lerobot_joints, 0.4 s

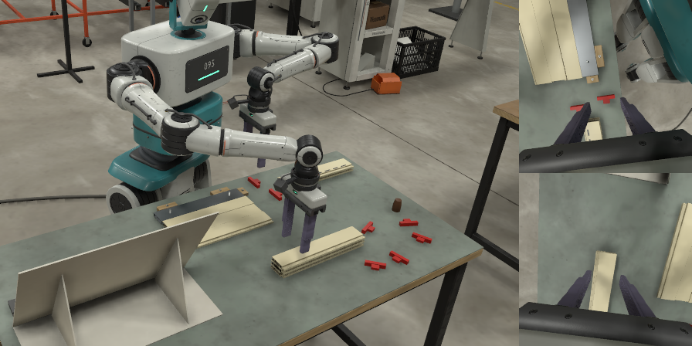R joints 89 26 -92 60 -89 88 -34, 595 -207 85, -1 0 -100, -93 38 1, 65. L joints 96 25 -97 129 91 -84 -9, 289 62 98, 0 0 -100, -92 38 0, 68. Torso joints 389. Base. Camera 1138 -1344 1006, -44 74 -50, 84 54 8
{"right_j1.pos": 88.8, "right_j2.pos": 25.8, "right_j3.pos": -91.6, "right_j4.pos": 59.7, "right_j5.pos": -89.4, "right_j6.pos": 88.1, "right_j7.pos": -33.9, "right_grip.pos": 51, "left_j1.pos": 95.8, "left_j2.pos": 25.4, "left_j3.pos": -96.7, "left_j4.pos": 129.2, "left_j5.pos": 91.2, "left_j6.pos": -83.6, "left_j7.pos": -9.0, "left_grip.pos": 53, "t1.pos": 388.7, "forward.pos": 0.0, "left.pos": 0.0, "turn_left.pos": 0.0}

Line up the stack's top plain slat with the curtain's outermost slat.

{"right_j1.pos": 88.8, "right_j2.pos": 25.1, "right_j3.pos": -91.7, "right_j4.pos": 58.6, "right_j5.pos": -89.9, "right_j6.pos": 87.5, "right_j7.pos": -34.3, "right_grip.pos": 51, "left_j1.pos": 95.7, "left_j2.pos": 25.5, "left_j3.pos": -96.6, "left_j4.pos": 129.2, "left_j5.pos": 91.2, "left_j6.pos": -83.5, "left_j7.pos": -9.1, "left_grip.pos": 53, "t1.pos": 388.7, "forward.pos": 0.1, "left.pos": -0.1, "turn_left.pos": 0.0}
